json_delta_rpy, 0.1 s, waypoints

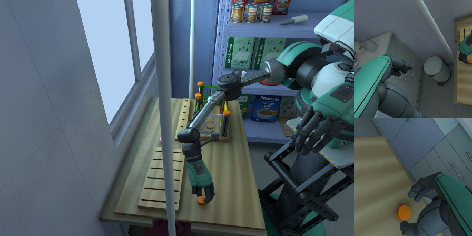R 542 43 67, -1 -1 -100, -11 99 -1, 46, tips 15 16 124, 24 77 125, 7 78 125, -10 40 66, -22 39 60. L 349 200 418, 0 0 -100, -98 -18 0, 96, tips 15 12 123, 21 -106 124, 4 -106 125, -13 -107 122, -28 -104 102. Base. Camera 757 485 754, -21 -78 -59, -96 27 -1

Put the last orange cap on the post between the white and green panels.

{"right": {"position": {"x": 6.0, "y": 6.6, "z": -12.0}, "rotation": {"roll": 0.1, "pitch": -0.6, "yaw": -0.3}, "grip": 0.47, "thumb": {"thumb_x": 0.1, "thumb_y": -0.1, "thumb_z": 0.0}, "index": {"index_x": 0.0, "index_y": 0.1, "index_z": 0.0}, "middle": {"middle_x": 0.0, "middle_y": 0.1, "middle_z": 0.0}, "ring": {"ring_x": 0.0, "ring_y": 0.0, "ring_z": 0.1}, "little": {"little_x": 0.9, "little_y": -0.7, "little_z": 0.1}}, "left": {"position": {"x": -1.1, "y": -1.5, "z": -0.5}}, "base": {"forward": -0.2, "left": -0.6, "turn_left": 0.0}}
